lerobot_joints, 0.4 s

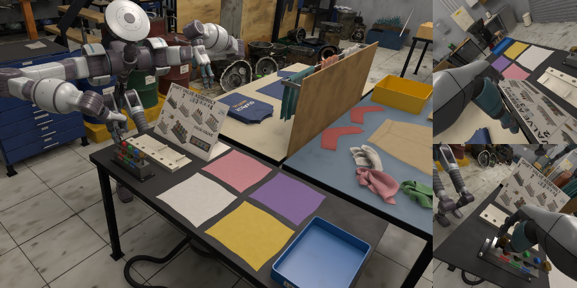R joints 140 63 -103 105 131 -75 -71, 643 -260 134, 0 0 -100, -28 96 0, 0, tips 5 45 153, 38 71 155, 9 55 88. L joints 138 57 -68 124 79 -99 64, 637 192 343, 0 0 -100, -100 0 0, 119, tips 22 14 152, 30 -130 154, 6 -130 154. Torso joints 285. Base. Camera 1962 -605 941, -69 48 -53, 54 84 5
{"right_j1.pos": 140.2, "right_j2.pos": 63.5, "right_j3.pos": -102.7, "right_j4.pos": 104.9, "right_j5.pos": 130.8, "right_j6.pos": -74.5, "right_j7.pos": -71.0, "right_grip.pos": 0, "right_thumb_x.pos": 4.7, "right_thumb_y.pos": 45.0, "right_thumb_z.pos": 153.2, "right_index_x.pos": 38.3, "right_index_y.pos": 71.5, "right_index_z.pos": 154.7, "right_middle_x.pos": 9.0, "right_middle_y.pos": 55.3, "right_middle_z.pos": 87.6, "left_j1.pos": 137.9, "left_j2.pos": 56.7, "left_j3.pos": -67.5, "left_j4.pos": 124.4, "left_j5.pos": 79.5, "left_j6.pos": -98.5, "left_j7.pos": 64.3, "left_grip.pos": 100, "left_thumb_x.pos": 21.5, "left_thumb_y.pos": 13.7, "left_thumb_z.pos": 151.9, "left_index_x.pos": 29.9, "left_index_y.pos": -129.6, "left_index_z.pos": 153.6, "left_middle_x.pos": 5.8, "left_middle_y.pos": -130.1, "left_middle_z.pos": 154.5, "t1.pos": 284.8, "forward.pos": 0.0, "left.pos": 0.0, "turn_left.pos": 0.0}

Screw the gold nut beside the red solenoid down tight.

{"right_j1.pos": 140.2, "right_j2.pos": 63.5, "right_j3.pos": -102.7, "right_j4.pos": 104.9, "right_j5.pos": 130.8, "right_j6.pos": -74.5, "right_j7.pos": -71.0, "right_grip.pos": 0, "right_thumb_x.pos": 16.8, "right_thumb_y.pos": 47.4, "right_thumb_z.pos": 152.6, "right_index_x.pos": 31.0, "right_index_y.pos": 70.5, "right_index_z.pos": 153.1, "right_middle_x.pos": 9.0, "right_middle_y.pos": 55.3, "right_middle_z.pos": 86.8, "left_j1.pos": 137.9, "left_j2.pos": 56.7, "left_j3.pos": -67.5, "left_j4.pos": 124.4, "left_j5.pos": 79.5, "left_j6.pos": -98.5, "left_j7.pos": 64.3, "left_grip.pos": 100, "left_thumb_x.pos": 21.5, "left_thumb_y.pos": 13.7, "left_thumb_z.pos": 151.9, "left_index_x.pos": 29.9, "left_index_y.pos": -129.6, "left_index_z.pos": 153.6, "left_middle_x.pos": 5.8, "left_middle_y.pos": -130.1, "left_middle_z.pos": 154.5, "t1.pos": 284.8, "forward.pos": 0.0, "left.pos": 0.1, "turn_left.pos": 0.0}
